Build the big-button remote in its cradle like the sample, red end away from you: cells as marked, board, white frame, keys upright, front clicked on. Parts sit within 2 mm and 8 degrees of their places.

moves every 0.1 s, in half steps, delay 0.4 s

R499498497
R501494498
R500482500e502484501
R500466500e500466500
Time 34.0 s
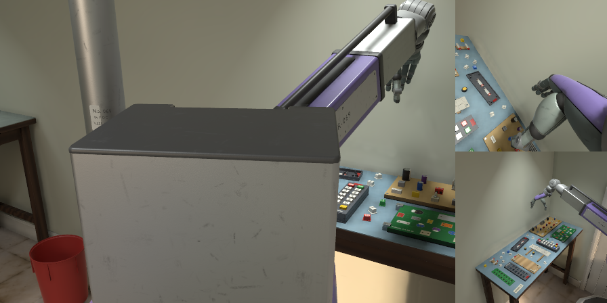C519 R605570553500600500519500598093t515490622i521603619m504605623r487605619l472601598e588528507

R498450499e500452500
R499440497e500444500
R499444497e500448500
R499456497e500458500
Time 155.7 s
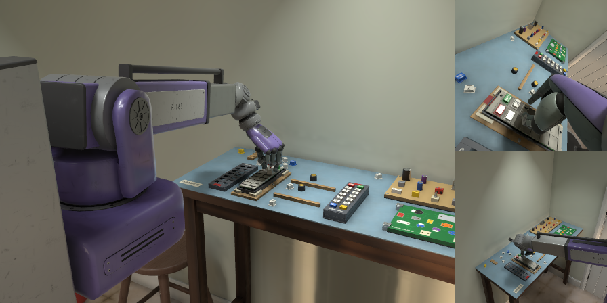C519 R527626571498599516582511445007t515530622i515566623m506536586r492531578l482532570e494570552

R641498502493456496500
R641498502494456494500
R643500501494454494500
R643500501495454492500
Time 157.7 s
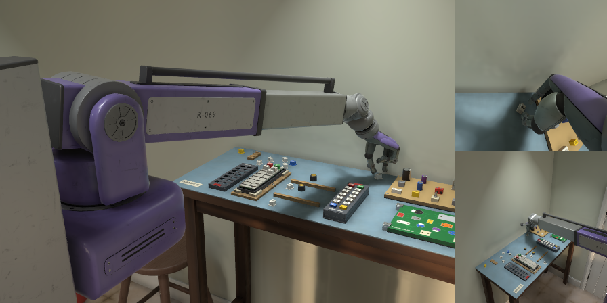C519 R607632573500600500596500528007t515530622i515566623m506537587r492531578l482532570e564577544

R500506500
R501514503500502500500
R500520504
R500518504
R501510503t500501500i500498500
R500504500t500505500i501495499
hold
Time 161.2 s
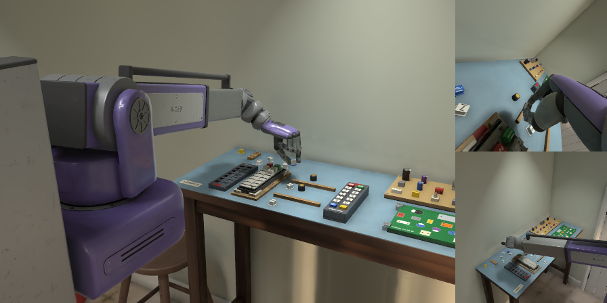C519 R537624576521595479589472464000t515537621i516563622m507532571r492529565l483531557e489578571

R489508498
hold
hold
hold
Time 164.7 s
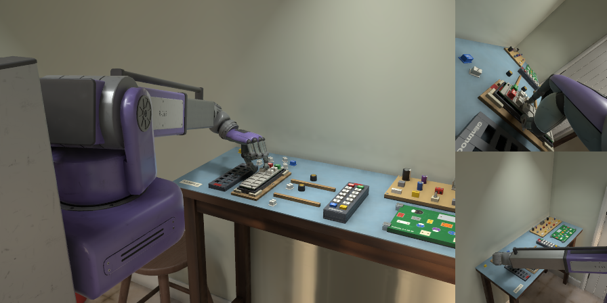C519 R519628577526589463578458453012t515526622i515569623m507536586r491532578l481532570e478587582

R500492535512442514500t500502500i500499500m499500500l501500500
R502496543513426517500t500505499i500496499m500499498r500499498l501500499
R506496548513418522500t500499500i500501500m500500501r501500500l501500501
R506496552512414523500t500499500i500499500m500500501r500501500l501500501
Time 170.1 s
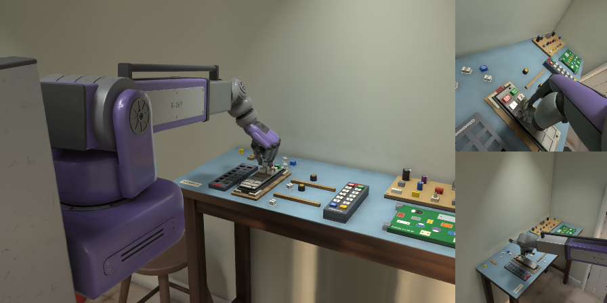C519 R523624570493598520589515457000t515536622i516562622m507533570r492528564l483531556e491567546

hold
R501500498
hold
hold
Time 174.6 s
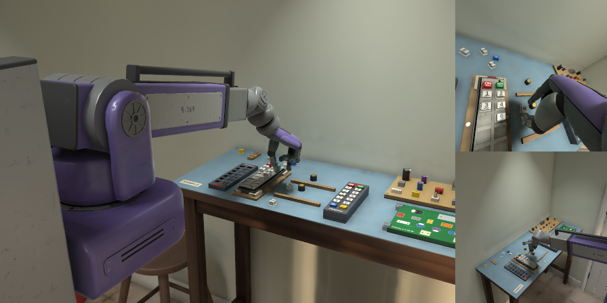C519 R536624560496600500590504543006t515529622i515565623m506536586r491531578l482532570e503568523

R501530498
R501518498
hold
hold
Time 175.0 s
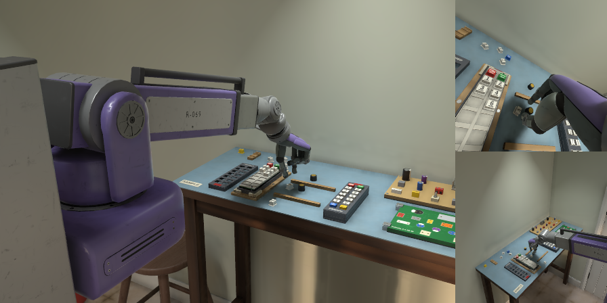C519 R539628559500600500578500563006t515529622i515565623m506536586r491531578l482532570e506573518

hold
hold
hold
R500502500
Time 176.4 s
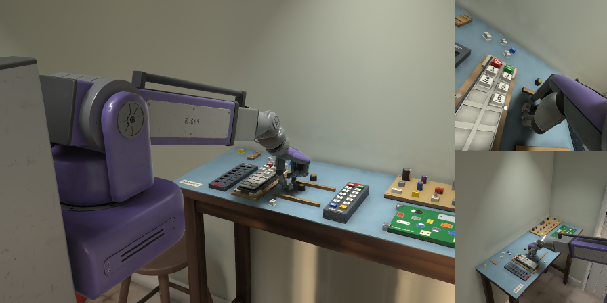C519 R539636560500600500580500561003t515531622i516563622m506536586r491531578l482532570e506579520

Rt501509496i501492498m500498496r500499496l502499496
Rt501509496i502489497
Rt501511497i502487497m500498496r500499496l502499496
Ri502488497m500498496r500499496l502499496
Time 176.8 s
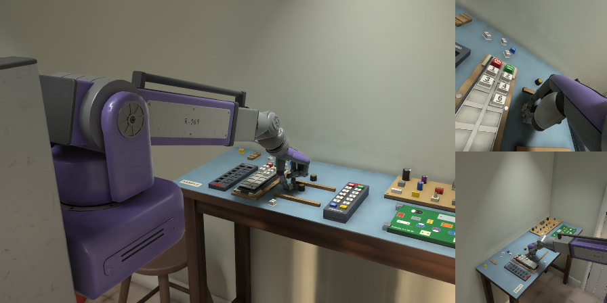C519 R539636560500600500580500560000t515535622i516564622m506536586r491531578l482532570e506579520

R501494498t501511497m500499496r500499496l501499496
R501488498m500499496r500499496l501499496
R496472500501504498500i501490498m500499496r500499496l501500497
R490450501502512497500m500499496r500499496l501500497
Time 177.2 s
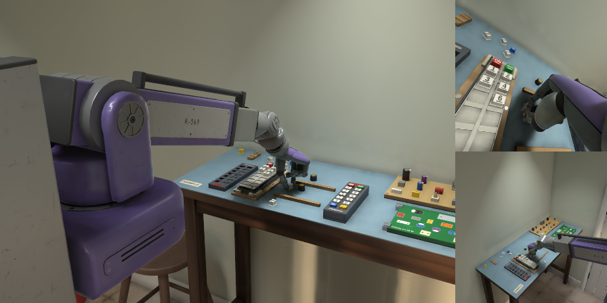C519 R539636560500600500580500560000t515536622i516562622m507533581r492530574l483531565e506579520

R479442508501530491500m500499496r500499496l500500498
R466450515499550486500m500499496r500499496
R453468521498566480500
R447482527496578475500m500500497r500500496l500501499
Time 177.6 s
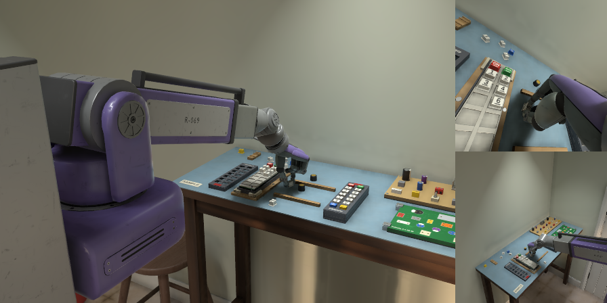C519 R538631560501600500582499558000t515536622i516562622m507532576r492529570l484530560e504575521

R445492530493584473500
R445498530490586473500
R445500530486584476500m500501498r500501498l501501500
R449500528484580479500
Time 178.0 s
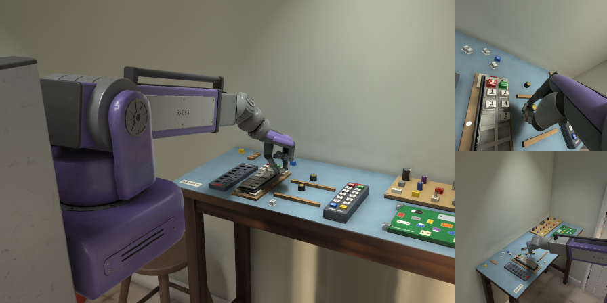C519 R531624564512599496597489521000t515535622i516561622m507531572r492528567l483530558e489572534

R458500524484568484500
R472500516489546491500
R484502507493526496500
R494504503496512500500
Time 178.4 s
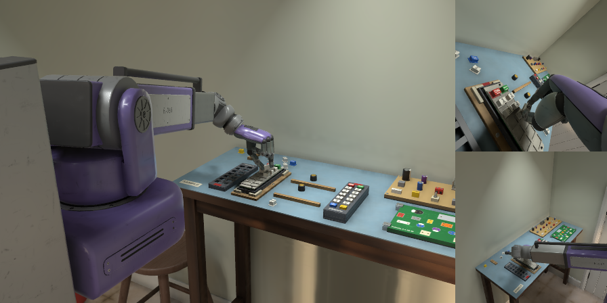C519 R522624569522596482593474474000t515535622i516561622m507532570r492528565l483531557e479576554

R497504501
R501502498
hold
hold
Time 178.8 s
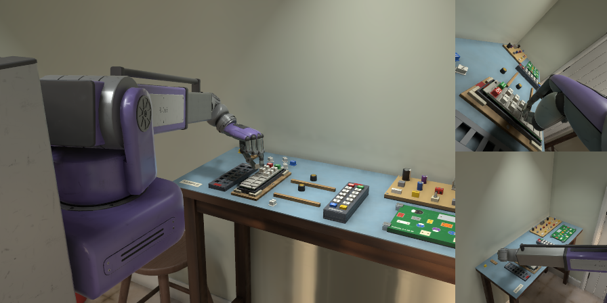C519 R516624571521593469580466451000t515535622i516561622m507532570r492529565l484531556e476581573

hold
hold
R501502498
R501506498503500499500
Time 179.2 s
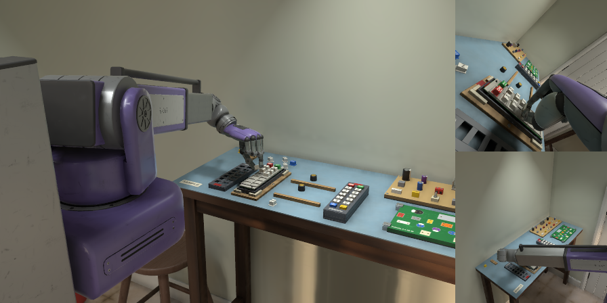C519 R516625571520593469580466451000t515535622i516561622m507532570r492529565l484531556e477581574

R502512497506500501500
R502514497505500503500
R502512497505500503500
R503506499
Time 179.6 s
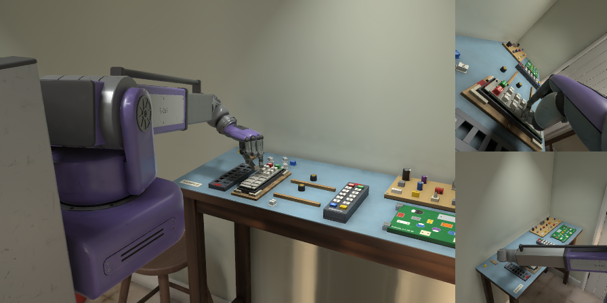C519 R516625571521593469580466451000t515535622i516561622m507532570r492529565l484531556e477582574

R502502501
Rt501509497i501492498
R500498500t500503499i500497499r500500499
Rt500499500i500501500r500500501
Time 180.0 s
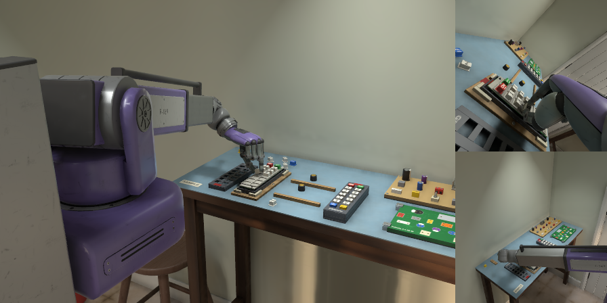C519 R517628572519594472580469449000t515535622i516561622m507532570r492529565l484531556e477583572

Rr499500500
R501498498t500499500r500500499
Rt500499500i500501500r500500499
Rt500497500i499503501
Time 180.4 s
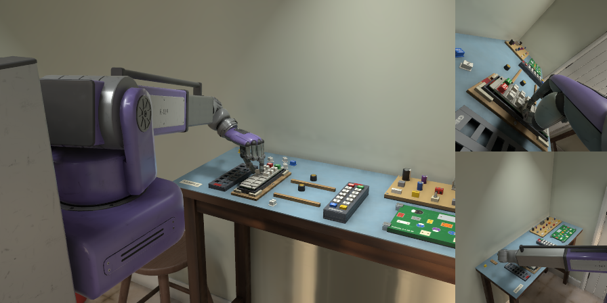C519 R517628572519594472580469449000t515535622i516563622m507533570r492529565l484531557e477583573

Rt500494500i499505501m500500504r500500503l500499503
Rm500501507l499500505
Ri500501500m500502512r499502509l499501510
Rm500502508l499501508
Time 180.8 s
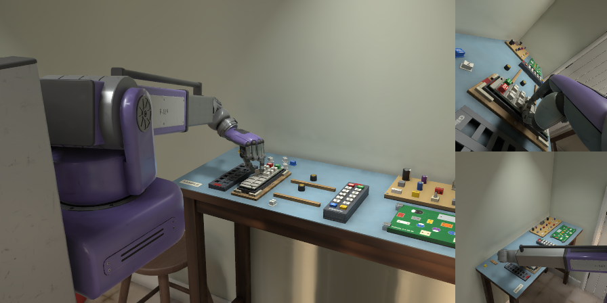C519 R517628572519594472580469449001t514533622i516564622m507533570r492529565l484531557e477583573

Rt501500500m500502506r499502506l500500504
Rm500501503r500501503l500501502
Rm500501503r500501502l500501502
R501494498t500502500i500499500m499501505r500500502l500501505
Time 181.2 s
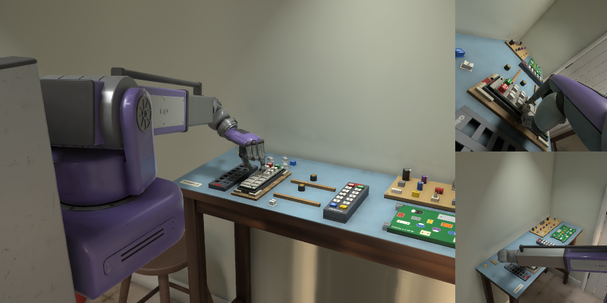C519 R517628572519594472580469449008t514528622i515568623m507534579r492530572l482531564e477583573

R501484498t500505499i500498500m499501503r500500501l500500503
R502478501502494501500t500501500i500501500m500501502r500500501l500500502
R504476505502484501500t500501500i500499500
R507480516502466504500t500499500
R510488527504446505500
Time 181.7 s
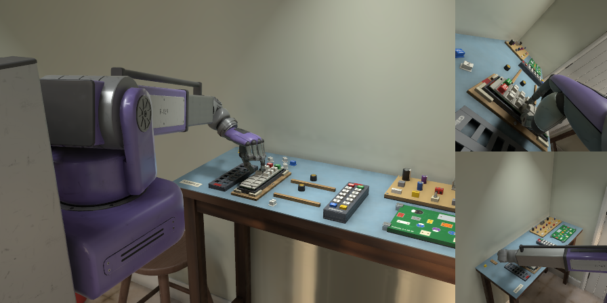C519 R517627572519594472580469449006t515530622i515566623m506536586r491531578l482532570e477582573

R514496536507428509500
R515498541508418510500
R518498543507412511500
R517496545506412510500
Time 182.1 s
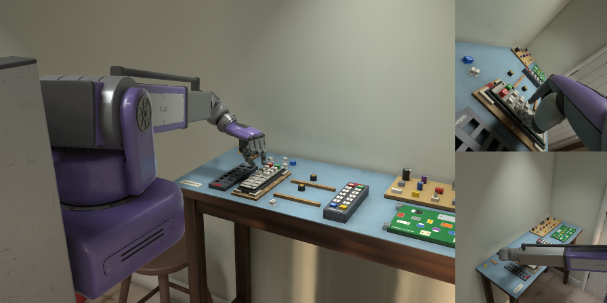C519 R518624576522595478590471467006t515530622i515566623m507536586r491531578l482532570e475578568

R517498545503412511500
R519498546503412511500
R520498544502410513500
R522498545500410512500
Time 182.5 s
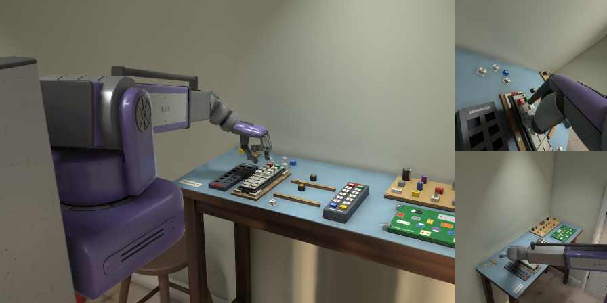C519 R521624585523597494596479520006t515530622i515566623m507536586r491531578l482532570e478575555

R523496548497410512500
R523496548498412511500
R523494551497412510500
R523494551495414509500
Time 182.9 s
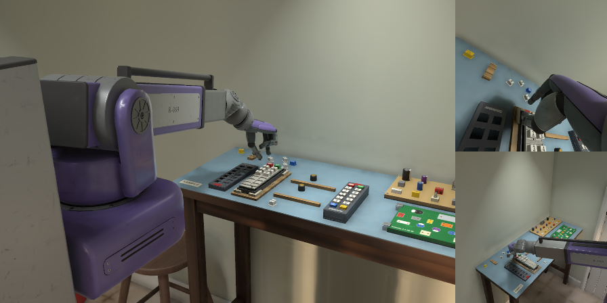C519 R524624594516599503574486565006t515530622i515566623m507536586r491531578l482532570e487573548

R521496552493412508500
R519496551493412508500
R518496548491420507500
R515498541492432505500
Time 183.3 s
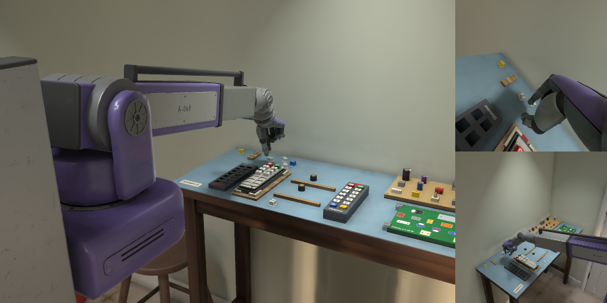C519 R528624605506600505519494598006t515530622i515566623m507536586r491531578l482532570e512571552

R510512527495452504500
R506530513499474502500
R502538504499490502500
R500532500
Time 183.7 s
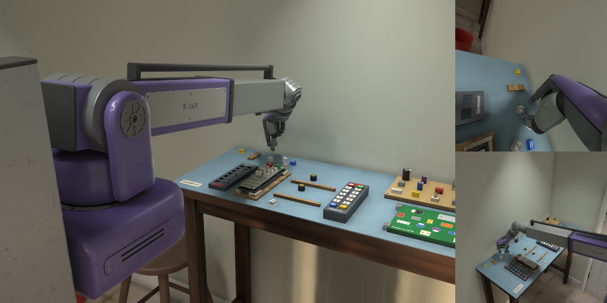C519 R531624614501600501467499594006t515530622i515566623m507536586r491531578l482532570e530570567

R498518499
R499506497
hold
hold
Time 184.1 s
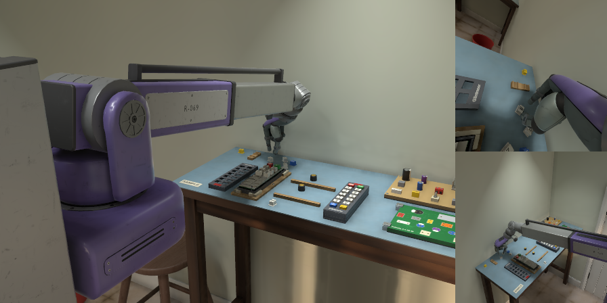C519 R532630616500600500456500590006t515530622i515566623m507536586r491531578l482532570e534574571

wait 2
R498502499
R498506499500502500500
R497514498500504500500
R497518498500506500500
R497516498501506498500
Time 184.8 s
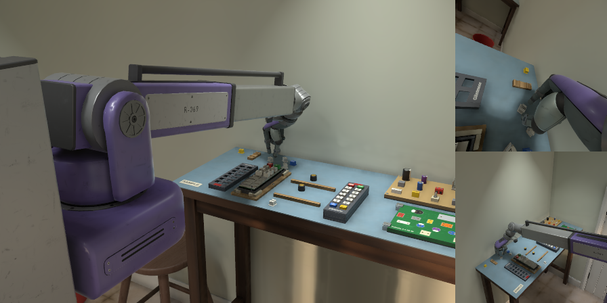C519 R532632616500600500456500590006t515530622i515566623m507536586r491531578l482532570e535577572

R498510499t500502500i500498500
R499504497500502500500t500505500i501495499
R499500497
Rt500504500
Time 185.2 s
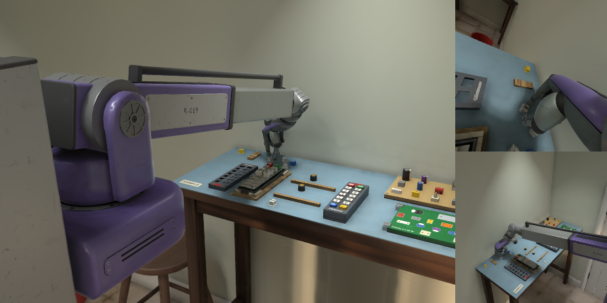C519 R531635616500600500459500591006t515530622i515566623m507536586r491531578l482532570e533580571

Rt500501499i499504500
Rt501506498i500499500m500499498r500499498l501500499
R501498498t501509497i501493499m500498496r500499496l501499496
Rt501510496i502491498m500498496l502499496
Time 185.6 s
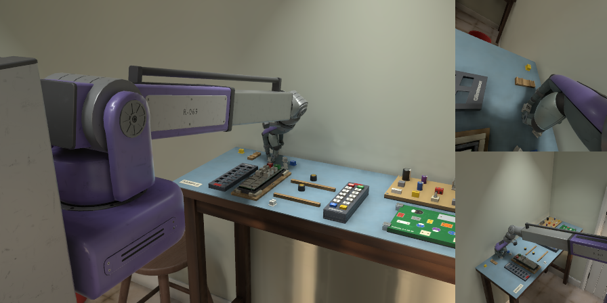C519 R531636616500600500460500592001t515533622i516562622m507536586r491531578l482532570e533581571

Ri501490498m500498496r500499496l502499496
Rt500510497i501490498m500498496r500499496l501500496
R499494497m500499496r500499496l501499496
R499488497t501511497i502489497m500499496r500499496l501499496
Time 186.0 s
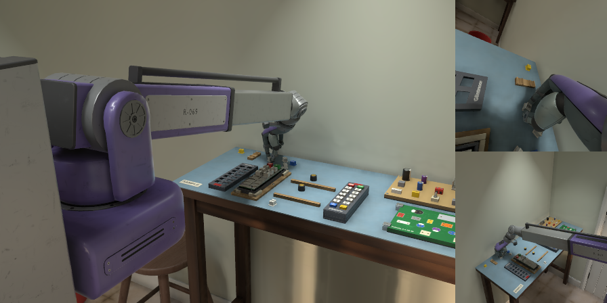C519 R531636616500600500460500592000t516536621i516563622m507535584r492531576l483531567e533581571

R498472492m500499496r500499496l501500496
R497452482503496499500m500499496r500499496
R492442455505486499500m500499496r500499496
R486448422508476498500m500499496r500499496l500500498
